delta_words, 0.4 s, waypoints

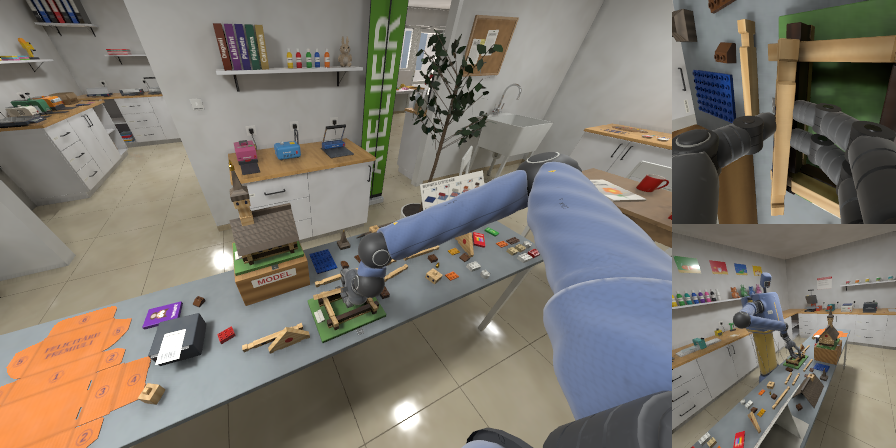R 37 700 518, -19 82 54, 26 57 -78, 10, tips 0 -17 176, 15 15 177, -15 15 178. Base. Camera 773, 0 61 79, 100 0 0

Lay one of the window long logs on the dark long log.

R right 0 close 10t500526487i500479491m500479490 B500500500
